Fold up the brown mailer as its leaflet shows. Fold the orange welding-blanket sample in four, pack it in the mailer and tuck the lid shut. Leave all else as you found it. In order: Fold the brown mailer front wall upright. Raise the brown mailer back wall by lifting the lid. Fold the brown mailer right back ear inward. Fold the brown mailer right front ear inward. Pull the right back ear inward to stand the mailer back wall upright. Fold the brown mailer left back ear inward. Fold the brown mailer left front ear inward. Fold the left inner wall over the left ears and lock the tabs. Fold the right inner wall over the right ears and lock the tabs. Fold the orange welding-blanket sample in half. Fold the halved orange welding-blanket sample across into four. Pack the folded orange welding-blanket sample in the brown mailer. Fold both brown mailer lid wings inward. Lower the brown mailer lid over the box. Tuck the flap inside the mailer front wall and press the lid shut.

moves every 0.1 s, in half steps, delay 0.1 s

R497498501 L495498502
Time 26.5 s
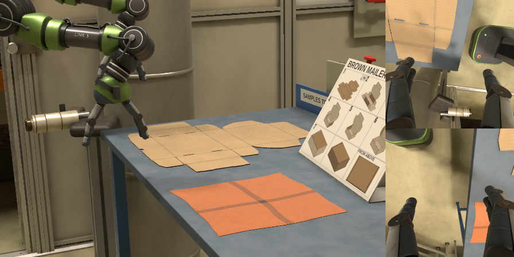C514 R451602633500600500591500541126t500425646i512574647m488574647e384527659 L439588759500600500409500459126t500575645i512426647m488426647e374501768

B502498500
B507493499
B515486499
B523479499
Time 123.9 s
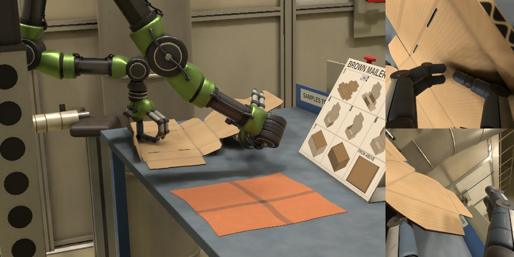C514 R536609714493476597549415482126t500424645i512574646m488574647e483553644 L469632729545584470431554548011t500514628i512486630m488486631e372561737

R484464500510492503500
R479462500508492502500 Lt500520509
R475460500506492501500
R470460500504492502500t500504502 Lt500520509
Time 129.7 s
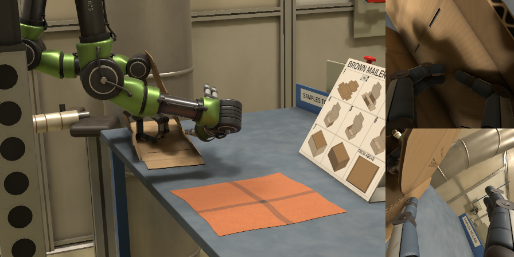C514 R502605710480487597547412498126t500427647i512574646m488574647e444565636 L469631729545584470431554548014t500517630i512486630m488486631e372561737

R481510501
Rt500489494
R486508501t500488493 Lt500512506
Rt500487493
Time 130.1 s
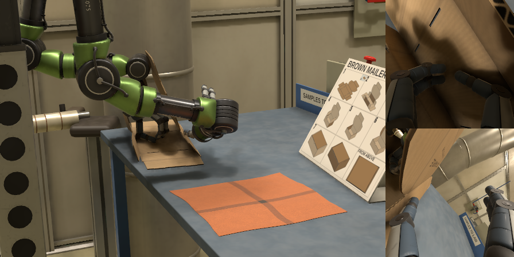C514 R500606710481488597546411498126t500429647i512574646m488574647e442565636 L469631729545584470431554548014t500517630i512486630m488486631e372561737

hold
Rt500486494
R491506500497500505500t500486494 Lt500511506
Rt500486494
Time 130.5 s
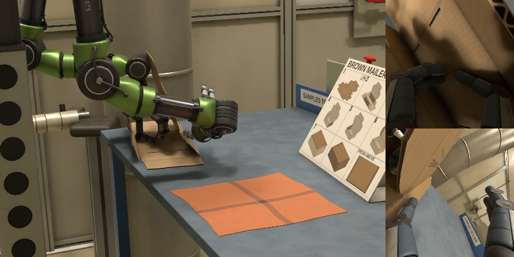C514 R500606710481488597546411498126t500427645i512574646m488574647e442565636 L469631729545584470430554548014t500517630i512486630m488486631e372561737

hold
Rt500487494
hold
R493506501498498504500
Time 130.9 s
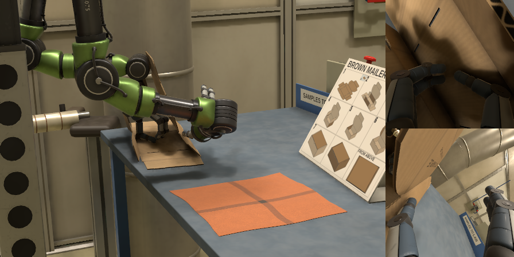C514 R500606710482488598547412498126t500425645i512574646m488574647e441565636 L469632729545584470431554548013t500516630i512486630m488486631e371561737

R497504501500496504500
R504502502501496503500
R511498501503494504500
R518494501505494503500t500490494
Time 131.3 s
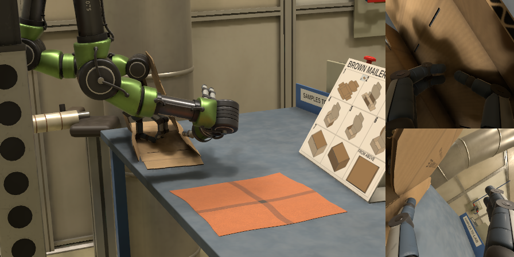C514 R501605711481487597548412498126t500423645i512574646m488574647e442565636 L469632729545584470431554548013t500516630i512486630m488486631e371561737

R527494501507492504500t500490495 Lt500511506
R535498499509494505500
R541502493509494505500t500494497
R542506482510496503500t500497498
